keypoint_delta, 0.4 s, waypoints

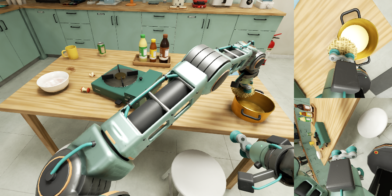R 244 352 229, -9 64 76, 56 66 -49, 40. L 452 431 583, 34 90 26, 41 11 -90, 0. Camera 566, 0 65 76, 100 0 0

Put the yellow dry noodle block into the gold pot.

R500500500 L547503466511495499514495500
